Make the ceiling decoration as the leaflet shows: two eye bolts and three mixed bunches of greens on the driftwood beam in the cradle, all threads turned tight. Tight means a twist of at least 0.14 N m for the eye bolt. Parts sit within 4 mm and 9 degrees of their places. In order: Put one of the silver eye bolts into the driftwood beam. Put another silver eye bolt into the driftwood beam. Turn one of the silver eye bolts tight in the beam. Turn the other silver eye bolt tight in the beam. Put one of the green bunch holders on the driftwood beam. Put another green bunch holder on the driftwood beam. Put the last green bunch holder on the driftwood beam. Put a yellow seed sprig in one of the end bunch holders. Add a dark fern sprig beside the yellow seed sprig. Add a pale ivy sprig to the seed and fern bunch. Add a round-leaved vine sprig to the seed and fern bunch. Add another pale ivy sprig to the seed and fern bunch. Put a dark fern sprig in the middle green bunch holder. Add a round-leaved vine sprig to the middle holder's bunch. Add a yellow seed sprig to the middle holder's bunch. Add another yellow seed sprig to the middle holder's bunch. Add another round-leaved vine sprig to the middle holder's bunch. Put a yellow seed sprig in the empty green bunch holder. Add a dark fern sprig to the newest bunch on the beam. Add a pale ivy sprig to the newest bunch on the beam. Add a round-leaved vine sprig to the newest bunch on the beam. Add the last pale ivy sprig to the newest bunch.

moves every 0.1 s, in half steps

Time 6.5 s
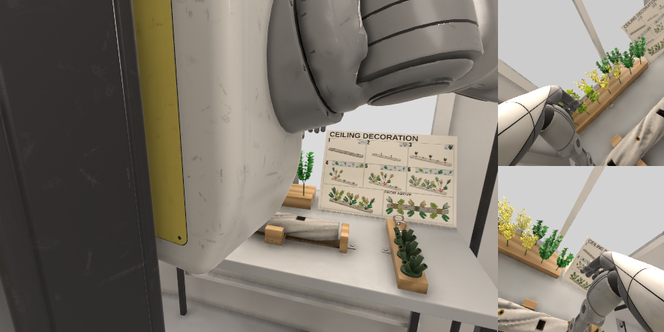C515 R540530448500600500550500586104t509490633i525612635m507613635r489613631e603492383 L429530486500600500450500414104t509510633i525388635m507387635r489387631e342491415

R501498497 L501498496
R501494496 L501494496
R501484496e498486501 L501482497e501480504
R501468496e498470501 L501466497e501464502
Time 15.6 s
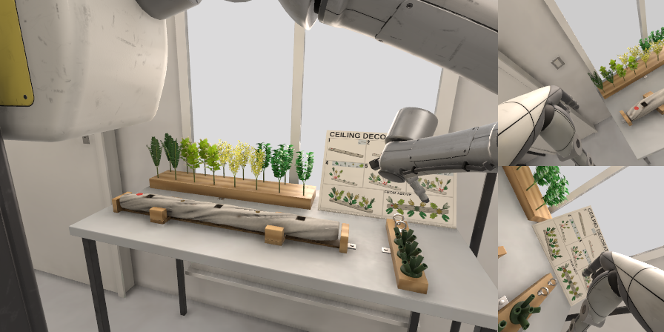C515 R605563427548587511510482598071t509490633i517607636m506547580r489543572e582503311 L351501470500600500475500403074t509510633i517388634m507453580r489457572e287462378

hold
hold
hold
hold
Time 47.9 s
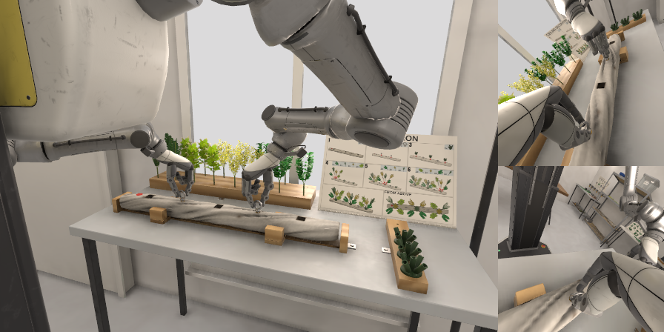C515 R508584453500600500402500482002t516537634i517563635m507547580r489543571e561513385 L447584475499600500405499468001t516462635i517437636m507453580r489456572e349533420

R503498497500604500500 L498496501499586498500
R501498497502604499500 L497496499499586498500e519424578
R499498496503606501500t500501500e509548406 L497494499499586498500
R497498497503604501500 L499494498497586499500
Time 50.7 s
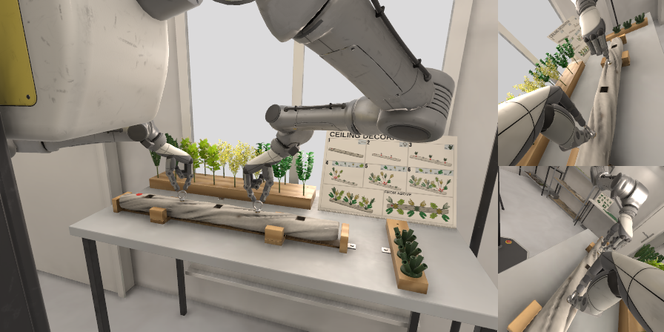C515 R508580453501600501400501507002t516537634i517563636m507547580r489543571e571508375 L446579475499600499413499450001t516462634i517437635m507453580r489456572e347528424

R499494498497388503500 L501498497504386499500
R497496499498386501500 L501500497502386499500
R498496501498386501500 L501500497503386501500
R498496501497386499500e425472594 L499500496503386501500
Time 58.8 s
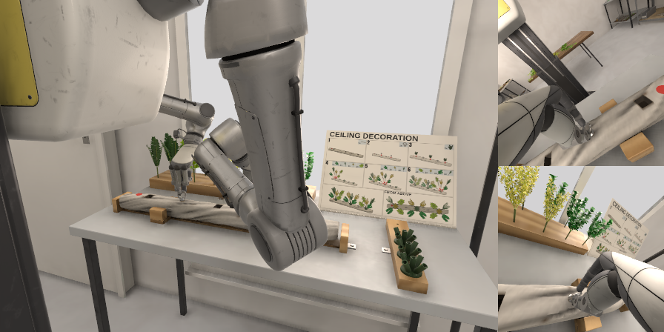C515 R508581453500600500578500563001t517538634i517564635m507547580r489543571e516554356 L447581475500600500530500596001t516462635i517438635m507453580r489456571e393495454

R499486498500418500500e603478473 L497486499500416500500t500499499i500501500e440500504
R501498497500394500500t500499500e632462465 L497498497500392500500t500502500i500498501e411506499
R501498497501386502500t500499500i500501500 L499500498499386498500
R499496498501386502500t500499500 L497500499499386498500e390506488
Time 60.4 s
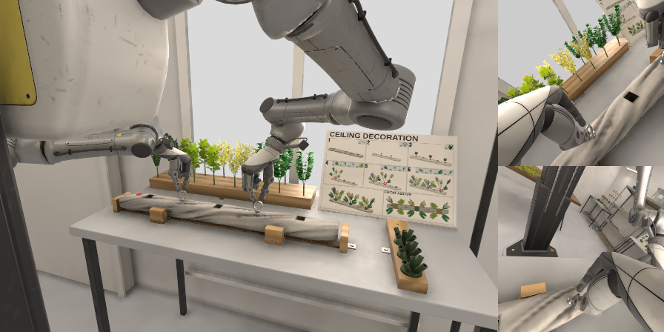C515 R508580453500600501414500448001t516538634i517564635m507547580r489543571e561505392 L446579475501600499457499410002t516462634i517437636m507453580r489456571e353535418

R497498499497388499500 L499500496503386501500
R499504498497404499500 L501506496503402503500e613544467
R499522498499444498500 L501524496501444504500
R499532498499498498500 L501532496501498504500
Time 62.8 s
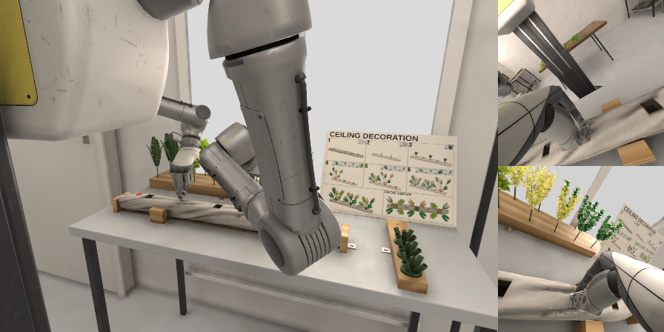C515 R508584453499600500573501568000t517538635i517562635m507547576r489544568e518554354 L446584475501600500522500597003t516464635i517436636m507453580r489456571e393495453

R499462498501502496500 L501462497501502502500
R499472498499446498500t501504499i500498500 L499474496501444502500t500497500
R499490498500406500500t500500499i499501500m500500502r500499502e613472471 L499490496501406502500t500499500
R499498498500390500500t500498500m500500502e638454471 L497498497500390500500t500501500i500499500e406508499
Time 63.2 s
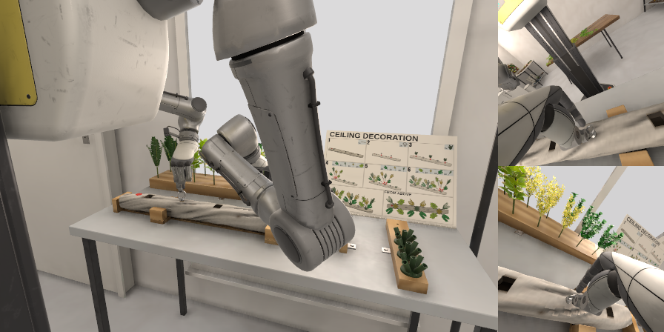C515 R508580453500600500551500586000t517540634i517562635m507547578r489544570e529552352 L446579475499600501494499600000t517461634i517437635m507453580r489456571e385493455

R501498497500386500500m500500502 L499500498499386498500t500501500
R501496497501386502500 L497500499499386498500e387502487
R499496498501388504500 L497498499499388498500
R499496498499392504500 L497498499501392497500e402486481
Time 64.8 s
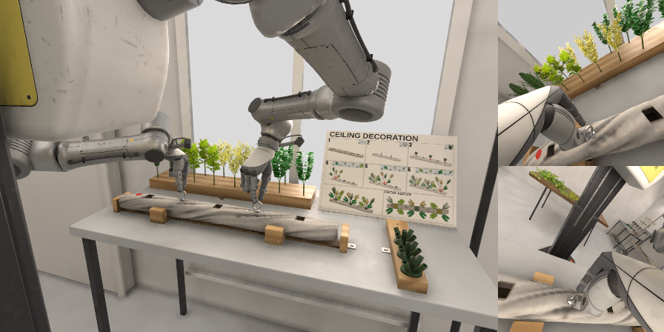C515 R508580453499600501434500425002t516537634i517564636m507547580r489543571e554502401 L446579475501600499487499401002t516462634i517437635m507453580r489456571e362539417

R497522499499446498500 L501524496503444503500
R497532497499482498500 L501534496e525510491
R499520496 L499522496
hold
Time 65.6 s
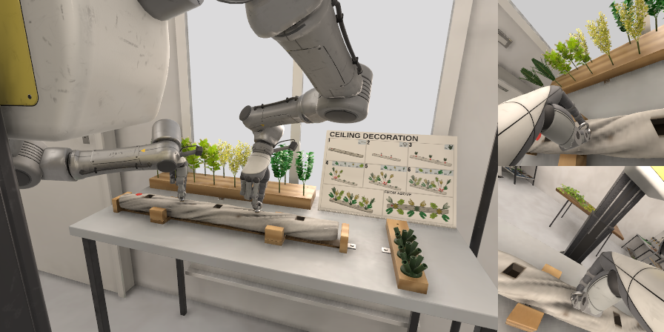C515 R508585453500600500453500412002t516537634i517563636m507547580r489543571e550504404 L447584475500600500510500400002t516462634i517437635m507453580r489456571e367542415

R499498498500612500500 L497498497500610500500
R499498498500614500500 L499496496497614499500
R503498497500614500500 L499496496497614499500e420400568
R503498497501612502500t500501500 L501496496499614496500
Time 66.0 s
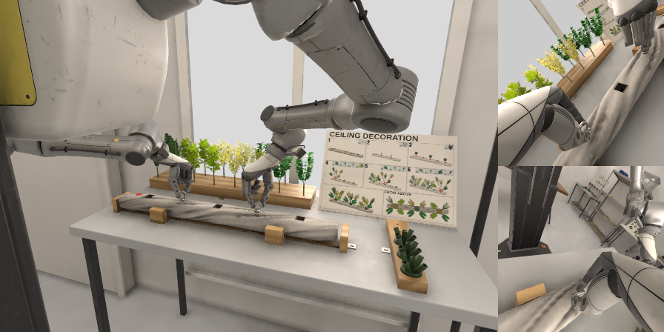C515 R508585453501600499401501483003t516536635i517564636m507547580r489543571e564506388 L446585475498600500428499431002t516462634i517435636m507453580r489456571e347526426

R503498497503608501500t500502500 L501496496497610497500
R501500496503604501500 L499496496497604497500i500502500
R499498496503594501500 L496496501497590497500
R499496498503580503500 L495496504497576499500
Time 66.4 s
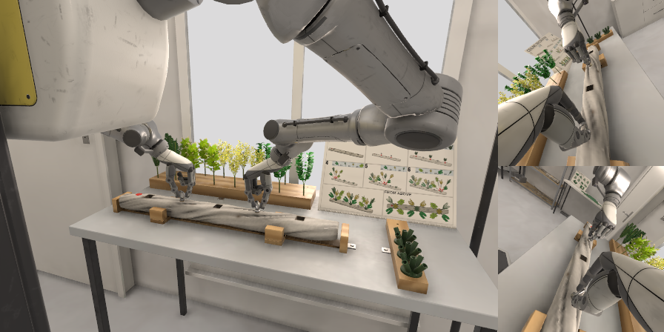C515 R508585453501600498414502551002t516537635i517564636m507547580r489543571e572511371 L447585474499600500400499494003t516462634i517434636m507453580r489456571e347498445

R499498498504572501500 L495494504500568500500i501504499e565414558
R497498497504576499500t500502499 L499494503500574500500e555488523
R495498498502588499500i500499499 L501496496498590501500
R496498499502600499500 L500494494496602499500
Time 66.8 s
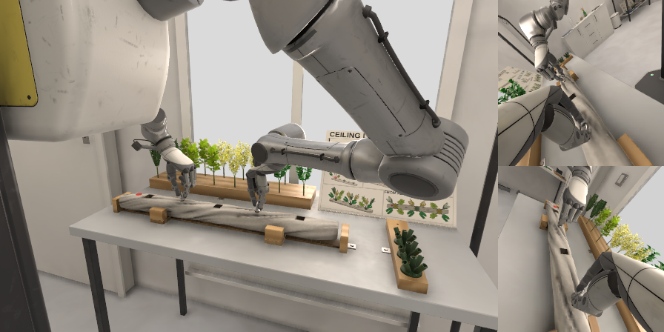C515 R508585453500600499448501586002t516537634i517564636m507547580r489543571e566526357 L446585475499600501409499542002t516463634i517436636m507453580r489456571e357491452

R500498500502608499500 L502494495496610499500
R499498498503614497500 L502494495498612501500e624514516
R501498497503614497500 L502496495499612503500
R499498498501614497500 L501496497499614503500i500502499
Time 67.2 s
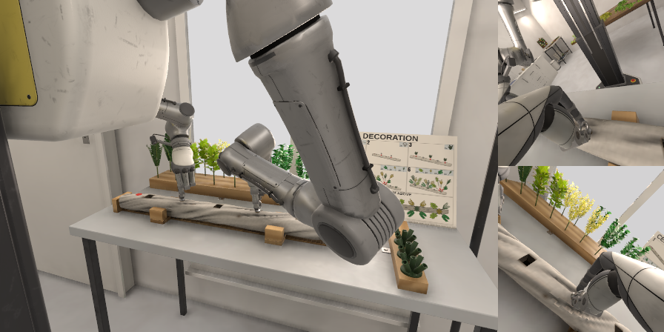C515 R508585453498600500534501594001t516537634i517563635m507547580r489543571e541547349 L446585475501600500476500597002t516463634i517436636m507453580r489456571e379495454

R499498498499614496500 L501496496499614503500e619498496
R499490496499598496500i499501501 L499488498501596502500
R499472496501556496500 L499470498501556502500t500499500
R499464498501502496500e502494518 L499462496501502502500i500502500
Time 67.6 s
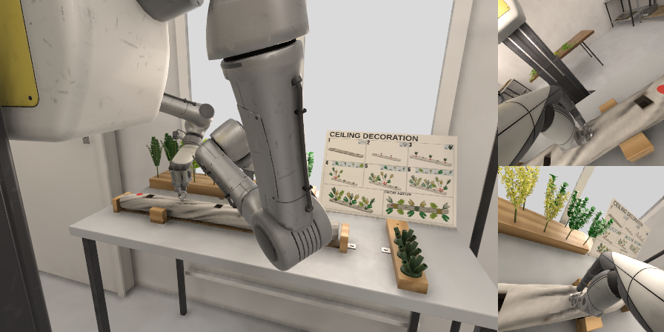C515 R508582453499600500578500563002t516538634i517565636m507547580r489543571e517554356 L447581475501600500529500596002t516463634i517437635m507453580r489456571e394493454

R499474498499444498500i500499500e570482488 L499474496501444502500
R499492498499406498500t500500501e615470470 L501492496499406503500i500499500
R501498497500390500500e633454468 L499500498498390501500e411504499
R501498497501386502500t500499500 L499500498499386498500i500498500
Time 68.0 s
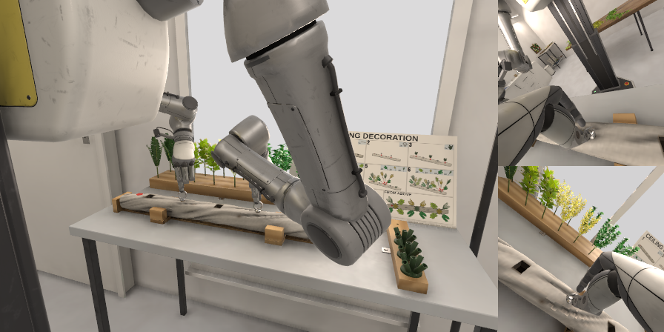C515 R508580453501600499523500597001t516538635i517564636m507547580r489543571e537549351 L447579475499600500465499594001t516462634i517437635m507453580r489456571e380491455

R499496496501386502500 L497498499501386497500e389496490
R499498496501388502500 L497498499499388498500
R499496498499394504500 L497498499501394497500e408480486
R501496497499402504500 L497500499501400497500
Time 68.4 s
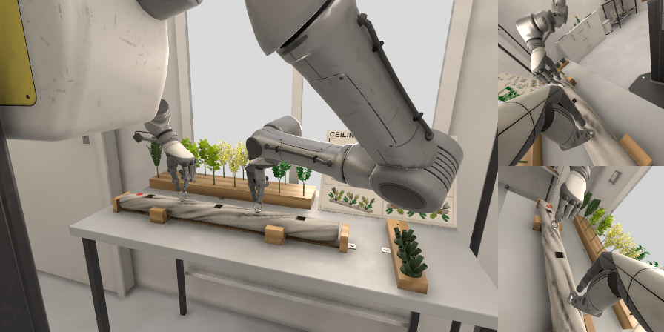C515 R508580453502600500447501585002t516538634i517564636m507547580r489543571e563530355 L446579475498600500409498541002t516463634i517437635m507453580r489456571e359488453

R504496499499414504500 L499498498501412496500
R502496499499422504500 L500498494501422496500e443528471
R500496500499424503500 L501498491501426496500e439584447
R499496498498416501500 L499500492501416497500e446626424
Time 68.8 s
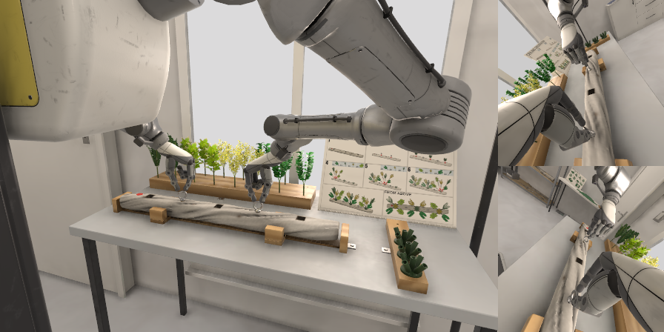C515 R508580453501600500413501549002t516538634i517564636m507547580r489543571e573511368 L447579475498600499400498492002t516463634i517437635m507453580r489456571e346493447

R499496498498406501500e479460586 L501500496503404497500e470650407
R498494501499396503500 L499500498504394499500
R496496499499390503500 L498500501504390499500
R497496499498388501500 L500500500504386499500
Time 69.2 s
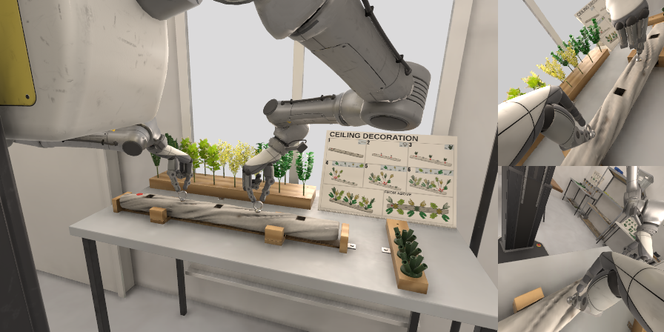C515 R508580453501600501402501479002t516538634i517564636m507547580r489543571e567505385 L447579475500600498430499428002t516463634i517437635m507453580r489456571e345521429

R497496499498386501500 L499500498503384501500
R497496499497386499500 L499500496503386501500
R497498499497388499500 L501500496503388503500e620566460
R497510499497418499500 L501514496503418503500
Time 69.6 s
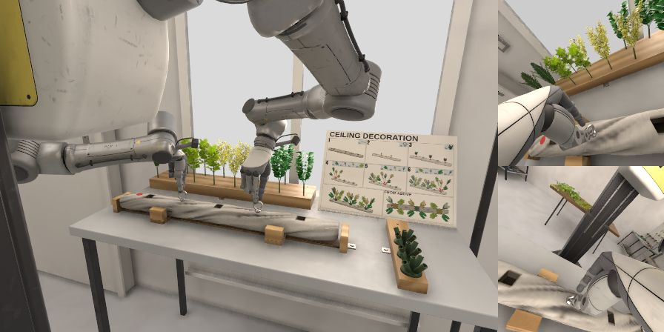C515 R508580453499600501455500411002t516538634i517564636m507547580r489543571e553502402 L446579475501600499513499401002t516462634i517437635m507453580r489456571e364540418

R497528499 L501530496
R499530496499522498500e493514498 L499532496501522502500
R499514496499574498500e532514465 L499514498501574502500
R499500498499604498500e557516438 L497500499500604500500
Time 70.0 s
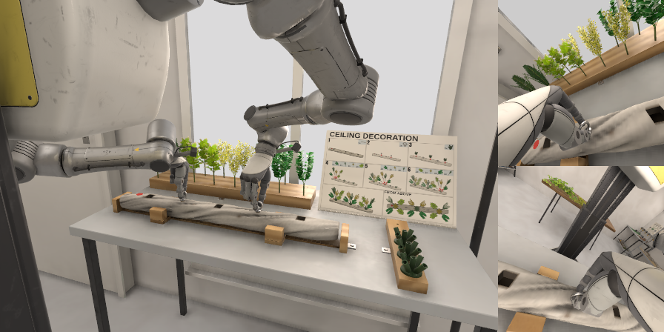C515 R508585453500600500434500425002t516537634i517564636m507547580r489543571e552504402 L447585475499600500487500401002t516463634i517436635m507453580r489456571e363539417

R499496498500614500500 L499496496500614500500
R499498496503614501500 L499496496499614498500e414404564
R501498496503614501500e565514407 L499496496499614496500i500501500
R501498497501610502500i500500499 L499496496497612497500
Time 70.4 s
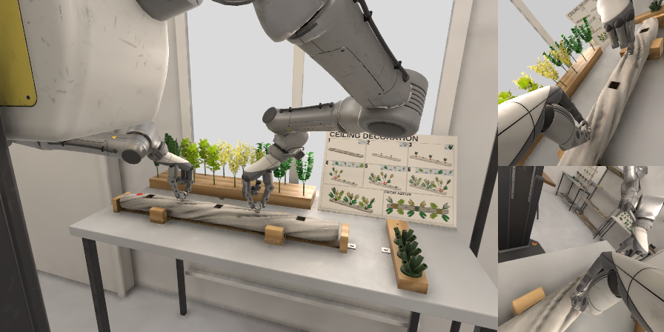C515 R508585453502600500401501487003t516536634i517564636m507547580r489543571e566508384 L447585475499600500425499434003t516463634i517435635m507453580r489456571e345521430

R501498497503608501500 L501496497497608497500
R501498497503596501500t500502500i500499499 L500496500497594497500i500502500
R499496496503580503500 L498494501497578499500
R497496497503570503500 L494494502500568500500
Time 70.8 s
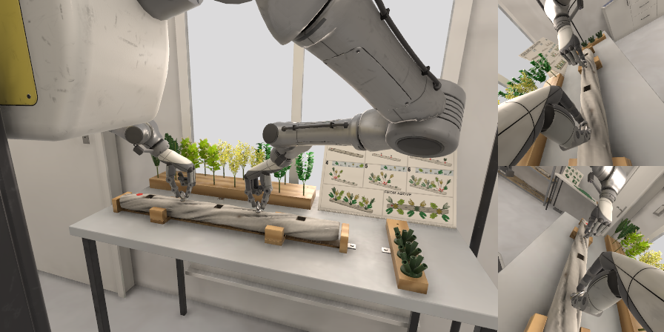C515 R508585453501600498415502552003t516537635i517564635m507547580r489543571e572513368 L447585474499600500400499496002t516463634i517435636m507453580r489456571e349492449

R497496497504568501500 L496494501500566500500e556460533
R495498498502580499500 L499494498498578501500
R495498498502594499500t500502499 L502496493496596499500i500502500
R496496499502606499500i500499500 L502496493496608499500i500502499
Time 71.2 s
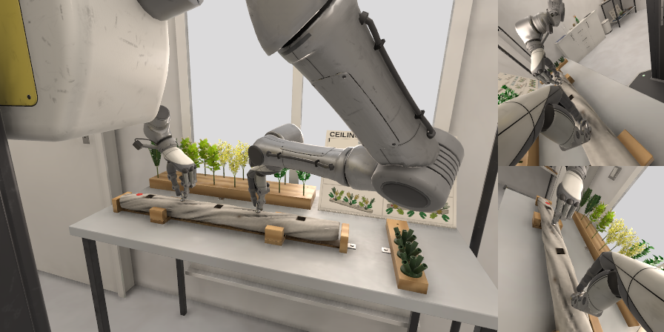C515 R508585453500600499465501594003t516536635i517564635m507547580r489543571e563529355 L446585475500600501419499558003t516463635i517436636m507453580r489456571e360490453

R497496499504612499500 L502496493498612501500
R497496499503614497500t501503499 L500496494498614501500i500502499
R497498499501614497500 L501494496498614501500e629504506
R497498499501614497500i500500501 L501496496499614503500
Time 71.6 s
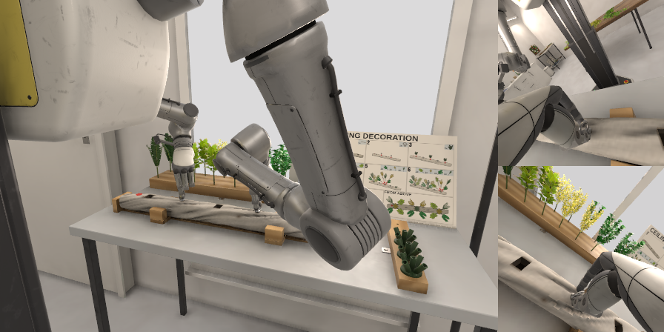C515 R508585453498600500544501590002t516537634i517563635m507547580r489543571e536549350 L446585475501600500486500599002t516463635i517437635m507453580r489456571e382494454

R497496499501612497500 L501496496501610502500
R497496497501578496500t501503500 L499496496499576503500e576496493
R495496498499534496500 L499496496499534503500
Ri500500499
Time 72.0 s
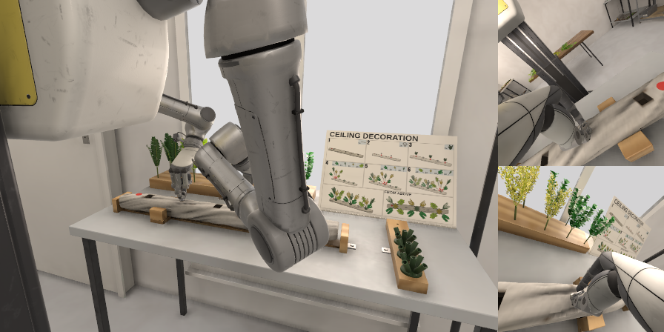C515 R508585453500600500578501562001t516538635i517564636m507547580r489543571e516555355 L446585475500600500530500595002t516463635i517437635m507453580r489456571e396493454

L501496496501502502500
hold
R499482498 L499482496t500498499i500500499
R501464497500498500500 L499464496500496500500
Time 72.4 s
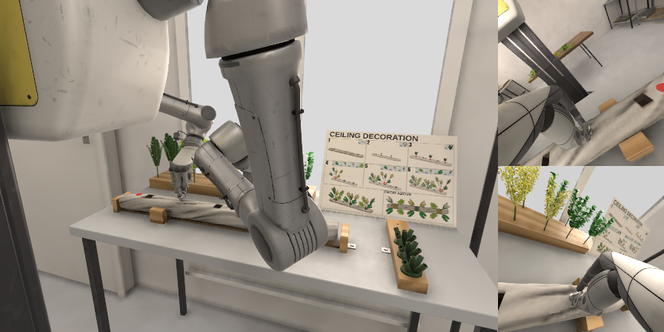C515 R508583453500600500578500562002t516538635i517565636m507547580r489543571e516555356 L446582475500600500530500595003t516463634i517436635m507453580r489456571e396493454

R499468498500464500500e545490497 L499468498502464499500
R500484500500422500500e597480475 L499484498502420499500i500500501
R501496497500396500500t500499500e630464465 L497496497500394500500t500501500i500499501
R501498497501388502500t500498500 L497498499497388499500
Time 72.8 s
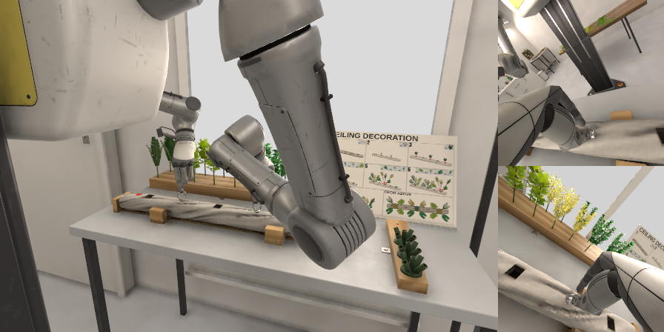C515 R508580453501600499533500594000t517539634i517564635m507547580r489543571e532551352 L447579475499600501474499597001t517462634i517437635m507453580r489456571e383491456

R499498496501386502500 L497498499499386498500t500501501e392500493
R499498496501386504500 L497500499501386497500
R501496497501390504500 L497500499501390497500e400482486
R501496497501396504500 L497500499501394497500e423466491
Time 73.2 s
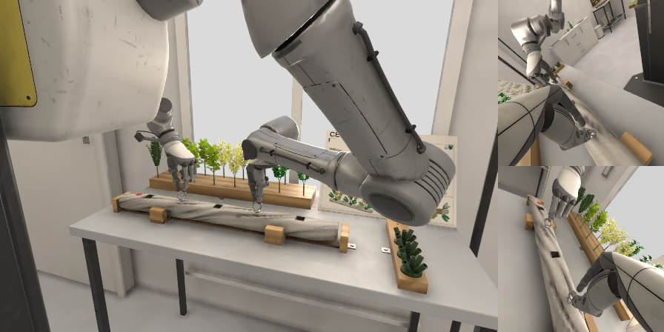C515 R507580453502600500455501589001t516538634i517564635m507547580r489543571e559534353 L446580475498600500413498549002t516463635i517436635m507453580r489456571e361488454

R504496499499408504500 L497498499501406496500e449452499
R504496499499424504500 L499498496501424496500e460472495
R504496499499434503500 L500498494501434496500e452528477
R501498497498434501500 L500498489501436496500e437592448
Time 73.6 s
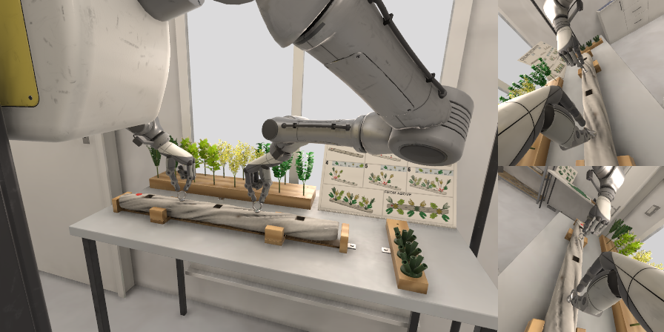C515 R508580453501600500415501552001t516538634i517564635m507547580r489543571e572515365 L447579475499600499400499495002t516463635i517436635m507453580r489456571e351484452

R499496498498422501500e497452575 L499500492501422497500e441636423
R497496499499406503500 L497502497502406499500e465652411
R498496501499396503500 L498500501504394499500
R500496500498390501500 L499500503504388499500
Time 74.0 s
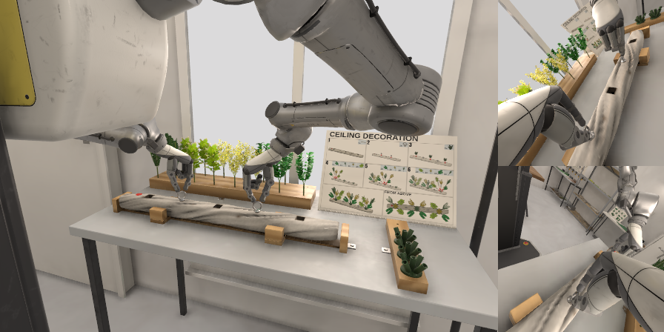C515 R508580453501600501400501497001t516538634i517564635m507547580r489543571e569507381 L447579474499600498419498442002t516463635i517436635m507453580r489456571e343512435

R500496500498388501500 L498500501504386501500e555614434
R500496500498386501500 L499500498504386501500
R497496499497386499500 L499498498503386501500e604584457
R497498499499390498500 L499500496503388501500
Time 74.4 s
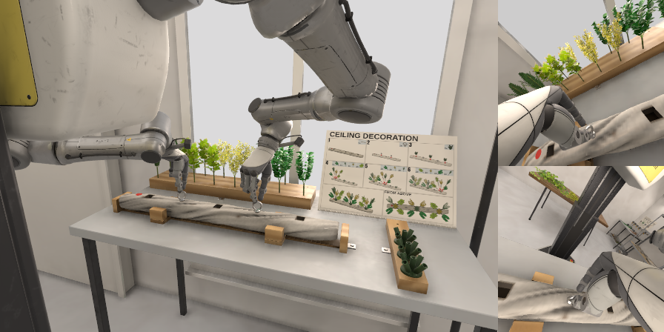C515 R508580453499600501434500425001t516538634i517564635m507547580r489543571e556503399 L446579475501600499487499401002t516463635i517436635m507453580r489456571e357533423

R499512498499424498500 L501514496503422503500
R499530498 L500534494501470504500
R499530496499528498500 L499530498501530504500e474486509
R499512498499580498500 L499514498501580502500e420454532
